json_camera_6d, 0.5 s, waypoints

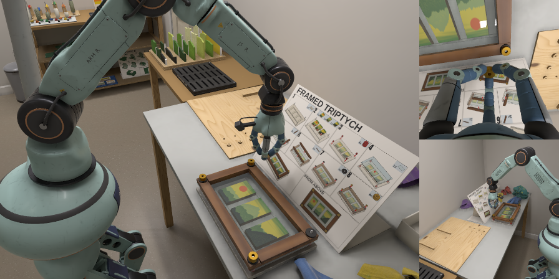R 166 41 874, 0 81 59, 24 -58 78, 15, tips 0 -13 146, 13 8 146, -15 9 146. Base. Camera 1478, -1 -81 -59
{"arm": {"position": [0.166, 0.041, 0.874], "rotation": [-0.971, -0.138, 0.193, 0.237, -0.576, 0.782], "gripper": 0.015, "thumb": [0.000, -0.013, 0.146], "index": [0.013, 0.008, 0.146], "middle": [-0.015, 0.009, 0.146]}, "base": [0.000, 0.000, 0.000]}

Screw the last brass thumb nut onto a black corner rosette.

{"arm": {"position": [0.206, 0.113, 0.774], "rotation": [-0.909, 0.245, -0.336, -0.416, -0.537, 0.734], "gripper": 0.000, "thumb": [0.000, -0.002, 0.140], "index": [-0.002, 0.000, 0.138], "middle": [0.002, -0.001, 0.136]}, "base": [0.000, 0.000, 0.000]}
